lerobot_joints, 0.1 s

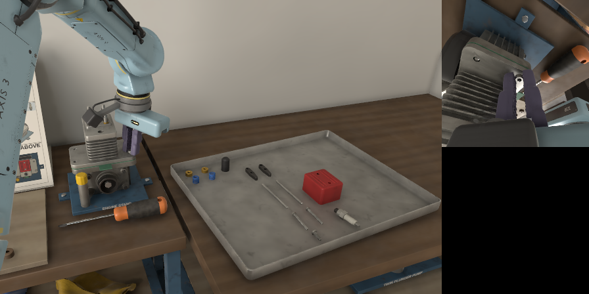R joints 20 38 -15 92 3 65 -14, 545 -246 104, 3 14 -99, -74 -66 -11, 9. Torso joints 476. Base. Camera -201 -146 507, 81 -33 -48, -36 -93 3
{"j1.pos": 19.6, "j2.pos": 37.9, "j3.pos": -15.3, "j4.pos": 91.9, "j5.pos": 2.8, "j6.pos": 65.4, "j7.pos": -13.9, "grip.pos": 13, "t1.pos": 475.8, "forward.pos": 0.0, "left.pos": 0.0, "turn_left.pos": 0.0}

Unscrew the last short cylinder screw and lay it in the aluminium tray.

{"j1.pos": 25.0, "j2.pos": 36.8, "j3.pos": -6.9, "j4.pos": 92.7, "j5.pos": -2.1, "j6.pos": 63.0, "j7.pos": -37.4, "grip.pos": 0, "t1.pos": 475.7, "forward.pos": 0.0, "left.pos": -0.1, "turn_left.pos": 0.0}
